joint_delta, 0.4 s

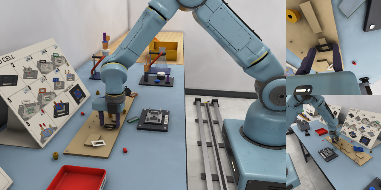R joints 6 41 17 103 -29 44 -80, 575 52 29, 0 0 -100, -100 2 0, 46. Torso joints 461. Base. Camera 381 765 459, 13 -91 -40, -99 -14 1

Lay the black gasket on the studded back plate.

R470481461480546540630500 B500500500
